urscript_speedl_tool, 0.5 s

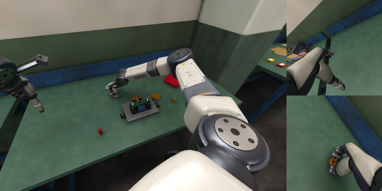R -200 566 607, 0 100 0, -77 0 64, 21, tips 14 29 124, 23 66 125, 6 64 125, -10 43 56, -22 42 51. L -412 328 318, 0 100 0, 72 0 -69, 96, tips 15 12 123, 21 -106 124, 4 -106 125, -13 -107 122, -28 -104 102. Base. Head -46 43. Camera 580, 0 68 73, 100 0 0

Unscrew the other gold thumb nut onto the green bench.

speedl(in_tool([0.000, 0.000, 0.000, 0.00, 0.00, 0.00]), a=5) # right
rq_move(167) # right
set_thumb([-0.003, -0.042, 0.007]) # right
set_index([0.003, 0.030, 0.004]) # right
set_middle([0.000, 0.028, 0.005]) # right
set_ring([0.000, -0.002, 0.003]) # right
set_little([-0.001, -0.002, 0.002]) # right
speedl(in_tool([0.000, 0.000, 0.000, 0.00, 0.00, 0.00]), a=5) # left
rq_move(0) # left
set_thumb([0.000, 0.000, 0.000]) # left
set_index([0.000, 0.000, 0.000]) # left
set_middle([0.000, 0.000, 0.000]) # left
set_ring([0.000, 0.000, 0.000]) # left
set_little([0.000, 0.000, 0.000]) # left
set_base([0.000, 0.000, 0.000])
set_head([0.00, 0.00])
